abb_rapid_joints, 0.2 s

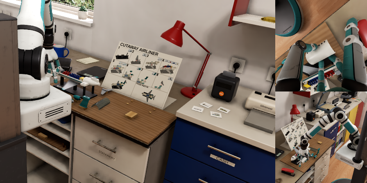R joints -46 33 104 0 41 41, 433 394 103, 3 3 -100, 100 9 3, 46, tips 0 -30 146, 99 -32 140, 19 25 146, -18 26 146, -93 -30 143. Torso joints 620. Base. Camera -449 -786 661, 77 51 -39, 60 -79 13
MoveAbsJ [-46.5,32.8,103.7,0.1,41.2,41.0], vmax, fine, tool0;
g_MoveTo 46.1;
Set_thumb [0.0,-30.4,146.0];
Set_index [99.4,-31.9,140.5];
Set_middle [18.5,25.5,145.9];
Set_ring [-17.9,25.6,146.1];
Set_little [-92.9,-29.9,143.4];
Set_torso [619.9];
Set_base [0.0,0.0,0.0];

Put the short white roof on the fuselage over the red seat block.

MoveAbsJ [-43.8,32.0,100.4,0.4,43.7,37.7], vmax, fine, tool0;
g_MoveTo 31.7;
Set_thumb [0.0,-18.3,140.8];
Set_index [99.3,-31.8,140.6];
Set_middle [15.1,14.8,141.9];
Set_ring [-14.4,15.9,142.5];
Set_little [-89.8,-28.9,144.6];
Set_base [0.0,-0.1,0.0];
